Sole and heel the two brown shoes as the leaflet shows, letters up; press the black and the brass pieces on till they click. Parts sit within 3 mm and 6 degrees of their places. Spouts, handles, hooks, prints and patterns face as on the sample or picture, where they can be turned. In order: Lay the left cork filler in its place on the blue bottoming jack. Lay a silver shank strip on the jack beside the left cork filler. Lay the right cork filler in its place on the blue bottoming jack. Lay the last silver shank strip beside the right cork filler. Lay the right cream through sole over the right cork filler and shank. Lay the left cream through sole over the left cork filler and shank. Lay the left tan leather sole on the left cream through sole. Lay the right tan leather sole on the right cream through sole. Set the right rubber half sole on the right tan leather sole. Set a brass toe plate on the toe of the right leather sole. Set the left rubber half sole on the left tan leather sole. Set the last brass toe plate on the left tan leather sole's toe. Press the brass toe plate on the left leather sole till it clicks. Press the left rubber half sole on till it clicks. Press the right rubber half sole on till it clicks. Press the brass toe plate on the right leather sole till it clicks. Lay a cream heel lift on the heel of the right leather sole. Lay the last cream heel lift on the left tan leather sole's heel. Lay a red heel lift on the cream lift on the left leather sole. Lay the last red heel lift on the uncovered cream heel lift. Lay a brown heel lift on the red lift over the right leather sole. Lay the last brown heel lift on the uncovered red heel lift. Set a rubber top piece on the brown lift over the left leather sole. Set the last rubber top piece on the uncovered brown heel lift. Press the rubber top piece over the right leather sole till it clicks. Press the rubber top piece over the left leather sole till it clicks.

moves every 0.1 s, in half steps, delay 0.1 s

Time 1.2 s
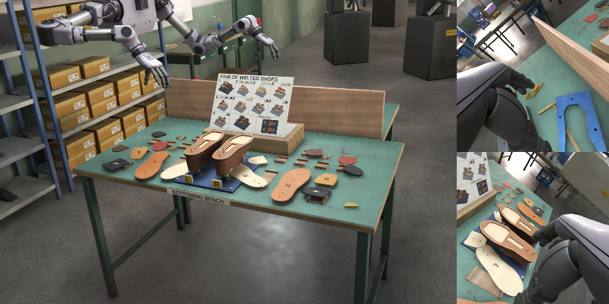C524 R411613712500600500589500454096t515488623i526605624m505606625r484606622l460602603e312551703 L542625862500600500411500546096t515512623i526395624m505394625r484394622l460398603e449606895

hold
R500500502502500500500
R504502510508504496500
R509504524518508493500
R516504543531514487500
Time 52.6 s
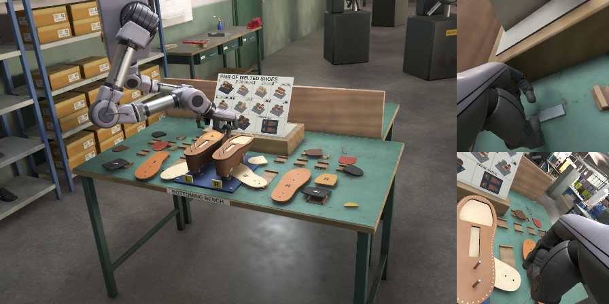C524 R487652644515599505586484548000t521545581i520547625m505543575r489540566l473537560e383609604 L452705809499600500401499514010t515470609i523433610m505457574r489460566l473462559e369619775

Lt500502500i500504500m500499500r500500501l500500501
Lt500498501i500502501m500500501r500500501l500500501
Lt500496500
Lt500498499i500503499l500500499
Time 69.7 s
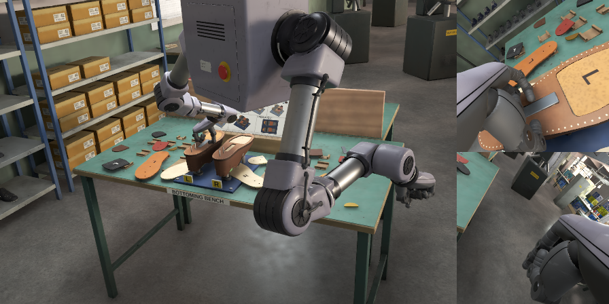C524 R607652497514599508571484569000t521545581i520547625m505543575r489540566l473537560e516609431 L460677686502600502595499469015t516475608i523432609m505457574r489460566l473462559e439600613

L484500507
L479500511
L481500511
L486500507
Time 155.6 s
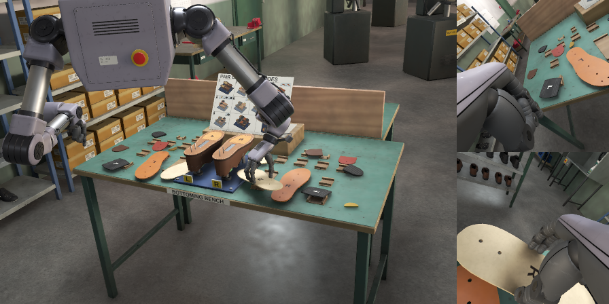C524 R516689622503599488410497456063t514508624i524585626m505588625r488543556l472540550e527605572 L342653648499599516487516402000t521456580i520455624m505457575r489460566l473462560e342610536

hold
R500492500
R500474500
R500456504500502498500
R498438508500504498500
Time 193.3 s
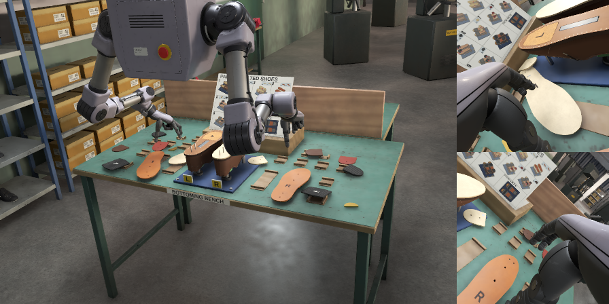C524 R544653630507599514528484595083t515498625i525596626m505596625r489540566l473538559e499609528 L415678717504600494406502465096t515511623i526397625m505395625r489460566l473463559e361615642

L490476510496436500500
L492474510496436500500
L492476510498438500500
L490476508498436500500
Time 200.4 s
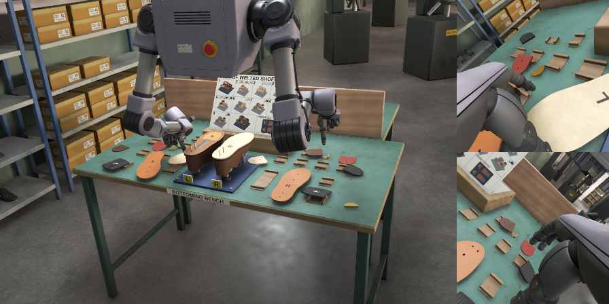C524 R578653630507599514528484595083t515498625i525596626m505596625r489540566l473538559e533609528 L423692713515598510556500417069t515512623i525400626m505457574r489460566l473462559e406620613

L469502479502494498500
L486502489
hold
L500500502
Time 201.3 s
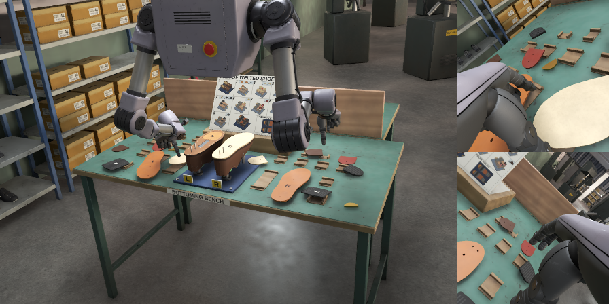C524 R578653630507599514528484595083t515498625i525596626m505596625r489540566l473538559e533609528 L419694711515598511558500419069t515512623i525400626m505457574r489460566l473462559e403618611

L514538509
L514540509
L510538508
L506532506
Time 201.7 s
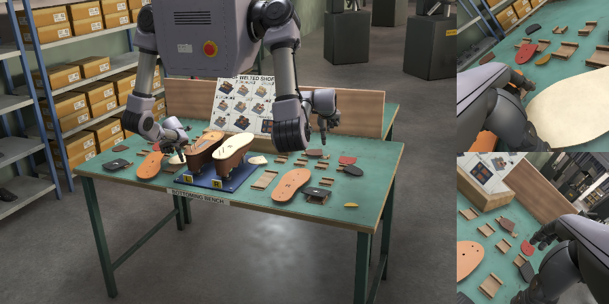C524 R578653630507599514528484595083t515498625i525596626m505596625r489540566l473538559e533609528 L422702713514598512558502419069t515512623i525400626m505457574r489460566l473462559e408621615

L504524502
L502514500
hold
Li500495499
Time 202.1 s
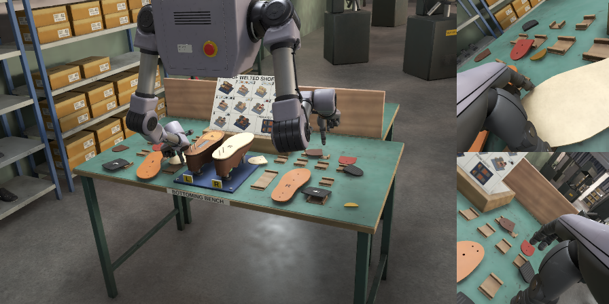C524 R578653630507599514528484595083t515498625i525596626m505596625r489540566l473538559e533609528 L423706713514598512558502419069t515512623i525399626m505457574r489460566l473462559e411622617

Lt500495501i500498499
Lt501491501i500503500
Lt500492501i499507501
Lt500494500i499507500
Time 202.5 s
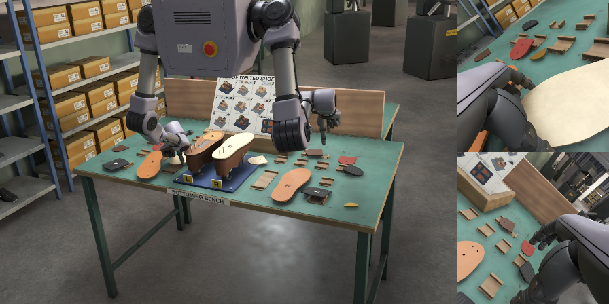C524 R578653630507599514528484595083t515498625i525596626m505596625r489540566l473538559e533609528 L423706713514598512558502419062t515505624i525400625m505457574r489460566l473462559e411622617

Lt500497501i500503501
Lt500491502i499507502m500500498r500500498l500500499
Lt500487502i499511502m500500497r500500497l500500497
L500494502t500488502i499511502m500500497
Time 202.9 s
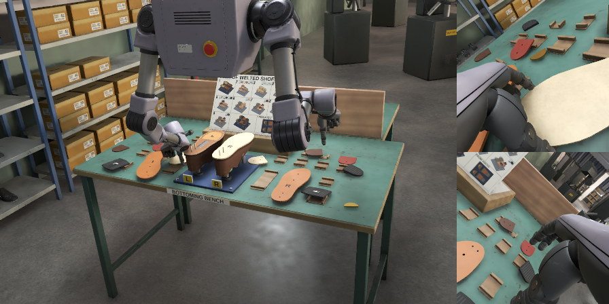C524 R578653630507599514528484595083t515498625i525596626m505596625r489540566l473538559e533609528 L423706713514598512558502419060t514504625i525401626m505457573r489460564l473462558e411622617

L500490502t501489502m500500497r500500497
L498484502m500500497r500500497l500500498
L496480506m500500497l500500498
L487484513t502490501m500500497r500500497l500500498
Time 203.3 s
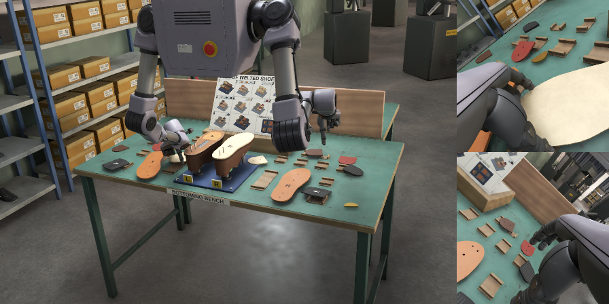C524 R578653630507599514528484595083t515498625i525596626m505596625r489540566l473538559e533609528 L422703714514598512558502419060t514504625i525401626m505456569r489460561l473462556e410622617

L479492523m500500497l500499498
L477500523500498500500
L481506519m500500497r500499498l500499498
L491510512
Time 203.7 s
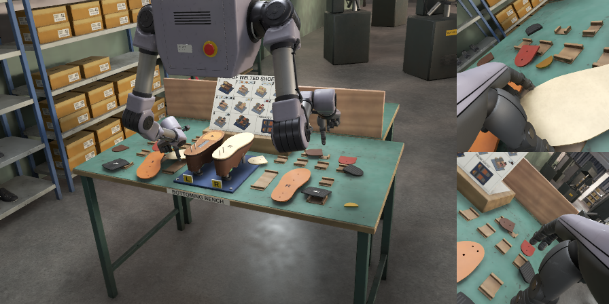C524 R578653630507599514528484595083t515498625i525596626m505596625r489540566l473538559e533609528 L418703718514598512558502419060t514504624i525401626m505456566r489460559l473461553e407621620

L496512506
L500508500t503490502m500499498r500499498l500499499
L500504498
hold
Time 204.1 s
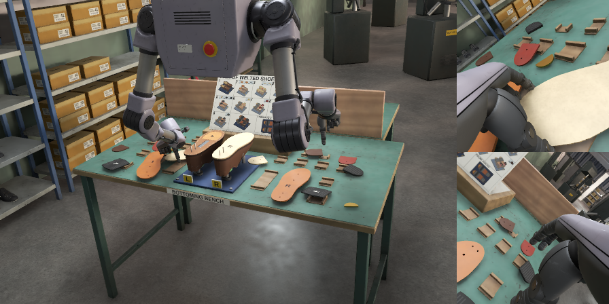C524 R578653630507599514528484595083t515498625i525596626m505596625r489540566l473538559e533609528 L418704719514598512558502419060t515504625i525402626m505456563r488458557l472461552e408622622

hold
Lt501491501i499509501r500499500l500499499
Lt501496501i500504501
Lt500501500i500499500r500501500l500501500
Lr500501500l500501501
Li500499500
Lt500501500i500499500
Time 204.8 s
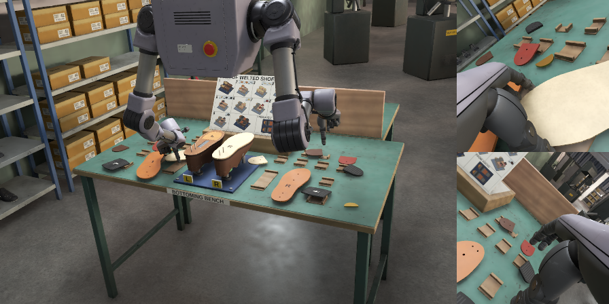C524 R578653630507599514528484595083t515498625i525596626m505596625r489540566l473538559e533609528 L418704719514598512558502419063t515506625i525400626m505455563r488458556l472461551e408622622

Lt500502500i500498500
Lt500505499i500497499m500501502r500500502l500500501
Lt500505499i500497499m500501506r500501505l500501504
Lm500502507r500501505l500501505
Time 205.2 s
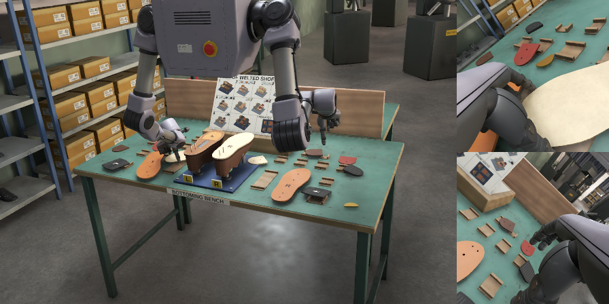C524 R578653630507599514528484595083t515498625i525596626m505596625r489540566l473538559e533609528 L418704719514598512559502419067t515509624i526398625m505456564r488458557l472461552e408622622

Lm500501507r500501506l500501505
Li500499500m500500506r500501505l500501504
Lm500499504r500500504
hold
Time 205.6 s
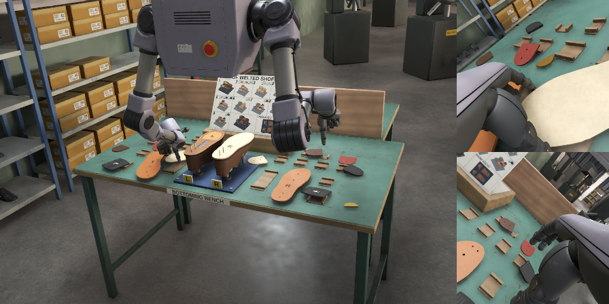C524 R578653630507599514528484595083t515498625i525596626m505596625r489540566l473538559e533609528 L418704719514598512559502419070t515512623i526395625m505457572r489460563l473462558e408622622

Lr500500501
Lm500500501r500500501
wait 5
L498488500
L494474496
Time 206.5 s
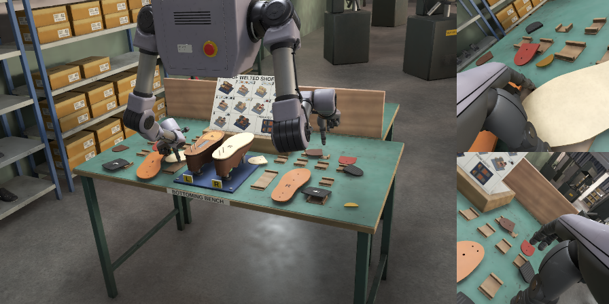C524 R578653630507599514528484595083t515498625i525596626m505596625r489540566l473538559e533609528 L418704719514598512559502419071t515512623i526395625m505457574r489460566l473462559e408622622

L488458491
L484448489
L486454489
L488462491
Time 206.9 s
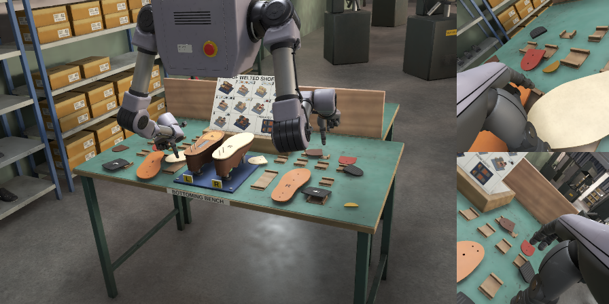C524 R578653630507599514528484595083t515498625i525596626m505596625r489540566l473538559e533609528 L415696717514598512559502419071t515512623i526395625m505457574r489460566l473462559e402619618

L494478494
L498490498
hold
hold
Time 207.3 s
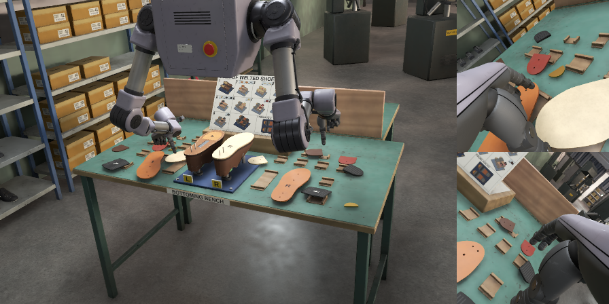C524 R578653630507599514528484595083t515498625i525596626m505596625r489540566l473538559e533609528 L414691716514598512559502419071t515512623i526395625m505457574r489460566l473462559e398617616

hold
Lm500500502
Lm500498517
Li500499500m500478540
Lm500455545
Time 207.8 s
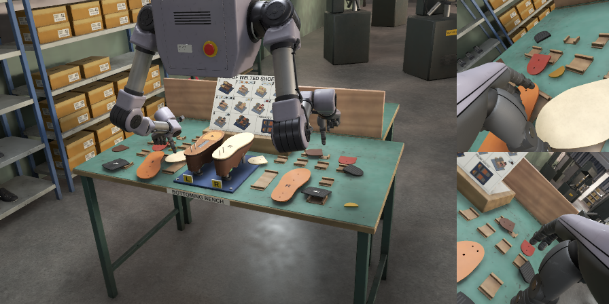C524 R578653630507599514528484595083t515498625i525596626m505596625r489540566l473538559e533609528 L414691716514598512559502419072t515512623i526395625m505454594r489460566l473462559e398617616

Lm500446533
hold
Lm500477502
Lm500489499
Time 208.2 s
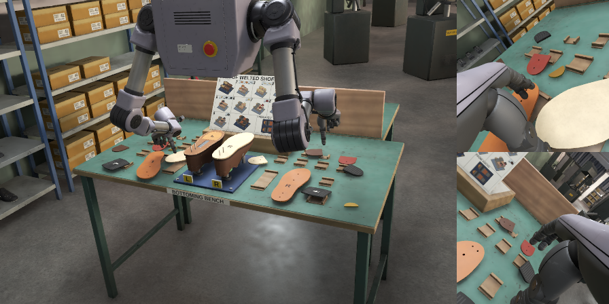C524 R578653630507599514528484595083t515498625i525596626m505596625r489540566l473538559e533609528 L414691716514598512559502419096t515512623i526396625m505402627r489460566l473462559e398617616

Lt500498501i500501500m500497499
L508502506500502500500t500494501i500504500m500503499
L521502515500506502500i500504500
L543502526500508504500m500504500
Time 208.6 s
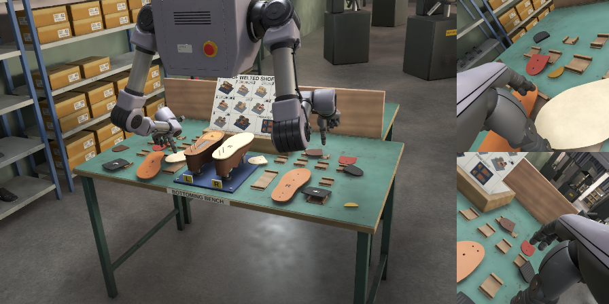C524 R578653630507599514528484595083t515498625i525596626m505596625r489540566l473538559e533609528 L415691717514598512558502418094t515509624i525402627m505398625r489460566l473462559e399617616

L558504537500512506500t500494502r500500499
L566504541500514506500t500500501i501493498m500501500r500501500
L566504541498512506500i501495498
L558504537498510506500t500497501i501496499m500504500r500500499
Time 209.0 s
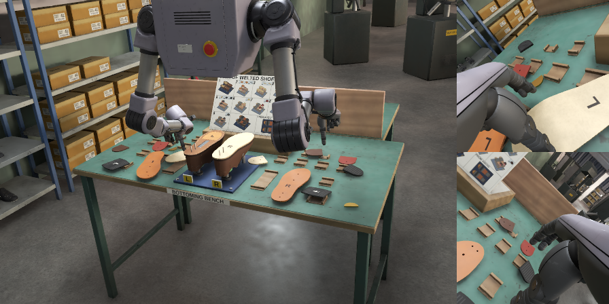C524 R578653630507599514528484595083t515498625i525596626m505596625r489540566l473538559e532609528 L427692724511599511550504414088t515504625i525403627m505400625r489460566l473462559e410622621

L549502530500510504500t501487502i500502500m500508500r500500497l500500498
L527500517t501482503i500504501m500510501
Lt500505498i500497498m500496500r500500502l500500501
hold
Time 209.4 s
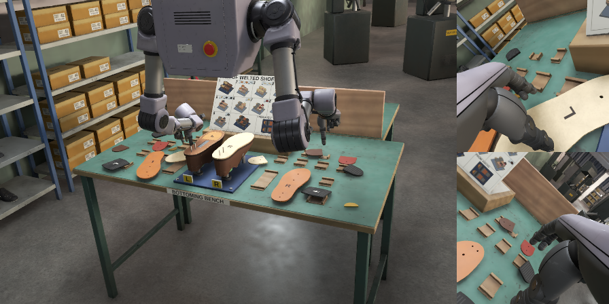C524 R578653630507599514528484595083t515498625i525596626m505596625r489540566l473538559e532609528 L436692730509599509545504411070t516492627i525407628m505409626r489460563l473462557e420625627

Li501494498
Lt500507499i501493498m500496500
L502506502t500506499i501492498m500495500
L506516504t500506499i501491498m500495500
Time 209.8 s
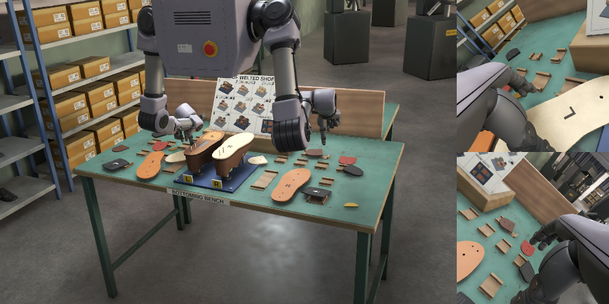C524 R578653630507599514528484595083t515498625i525596626m505596625r489540566l473538559e533609528 L436692730509599510545504411091t515507624i525403627m505399625r489460566l473462560e420625627

L510522504498500500500m500496500
L512522505
L510516504
hold
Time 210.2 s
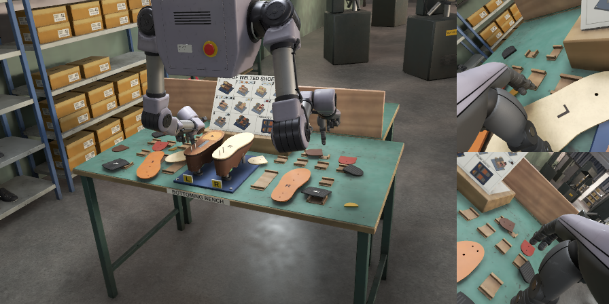C524 R578653630507599514528484595083t515498625i525596626m505596625r489540566l473538559e533609528 L438697731509599509545504411096t515511623i526397625m505395626r489460566l473462560e422625629

hold
L500502500
L504510502498500500500
L508518504
L506526506
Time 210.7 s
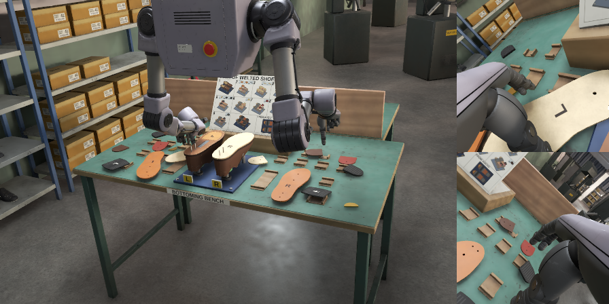C524 R578653630507599514528484595083t515498625i525596626m505596625r489540566l473538559e533609528 L438698731509599508545503411096t515512623i526397625m505395626r489460566l473462560e423625631

L504532502
L502532502
L502526500
L502514500
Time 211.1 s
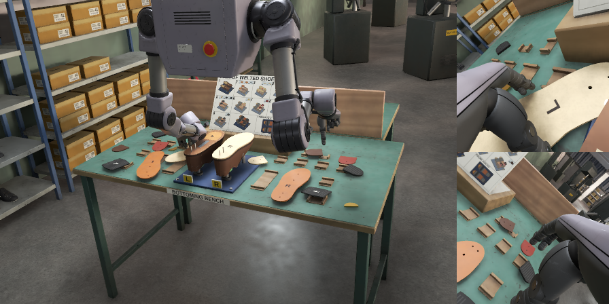C524 R578653630507599514528484595083t515498625i525596626m505596625r489540566l473538559e533609528 L439705732509599508545503411096t515512623i526397625m505395626r489460566l473462560e426625634

hold
hold
Lt500495501i500501500m500501500
Lt500491501i500504500m500504500
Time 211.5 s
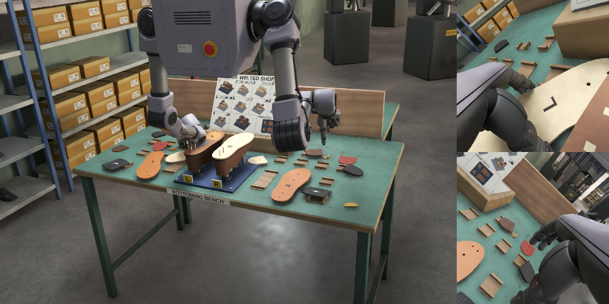C524 R578653630507599514528484595083t515498625i525596626m505596625r489540566l473538559e533609528 L440706732509599508545503411096t515511623i526397625m505395626r489460566l473462560e427625634

Li500503500
Lt500498501i500496499m500504500
Lt500500501m500504500
Lm500505500
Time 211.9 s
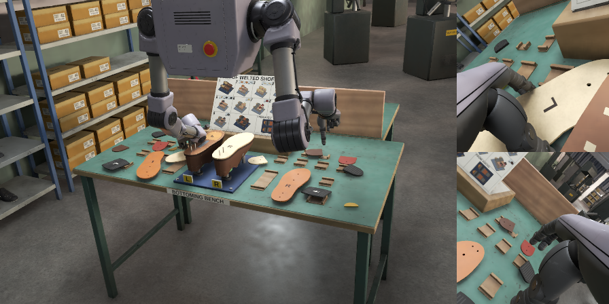C524 R578653630507599514528484595083t515498625i525596626m505596625r489540566l473538559e533609528 L440706732509599508545503411092t515507624i525400626m505399625r489460566l473462560e427625634

Lm500499500
Lt500493501i500502500m500502500r500500499l500500499
Lt500486502i500506501m500505500r500500497l500500497
Lt500483502i500507502m500509500
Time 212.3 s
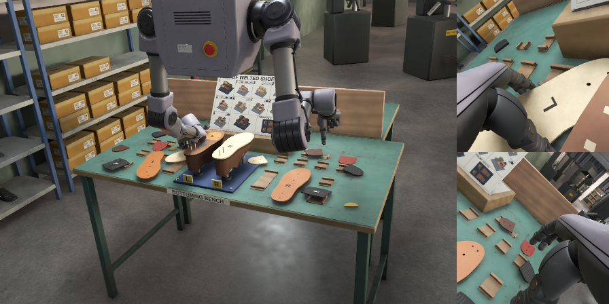C524 R578653630507599514528484595083t515498625i525596626m505596625r489540566l473538559e533609528 L440706732509599508545503411089t515504625i525400626m505399625r489460565l473462559e427625634

Lt500486502r500500497
L498496500t501486501i500507501m500512500r500500497l500500498
L498492500i500507501r500500497l500500498
L496488500m500511500r500500497l500500498
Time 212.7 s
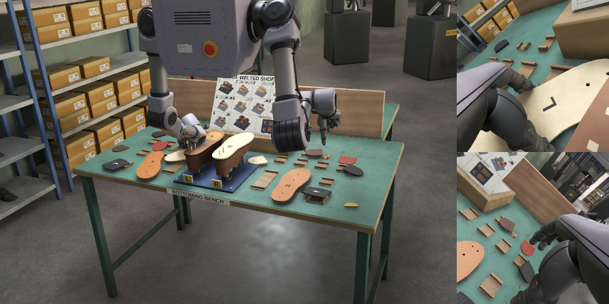C524 R578653630507599514528484595083t515498625i525596626m505596625r489540566l473538559e533609528 L439705732509599508545503411087t515503625i525401626m505401625r489460561l473462556e426625634

L496486498r500500497l500500498
L494480498
L492474496r500499497l500499498
L492470496
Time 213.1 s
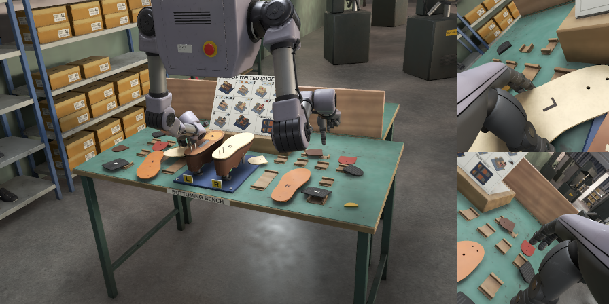C524 R578653630507599514528484595083t515498625i525596626m505596625r489540566l473538559e533609528 L438701731509599508545503411086t515503625i525401626m505402625r489460558l473462553e424625632

L492472496
L492476498m500507501r500499499l500499498
L494480498
hold
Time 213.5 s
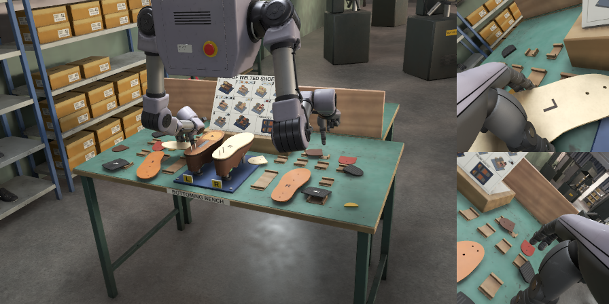C524 R578653630507599514528484595083t515498625i525596626m505596625r489540566l473538559e533609528 L437696730509599508545503411085t515502625i525401626m505404625r488459556l473461552e422625630

Li500506502r500499499l500499499
hold
Lt500485501i500509502m500507500l500499500
Lt500484501m500508499
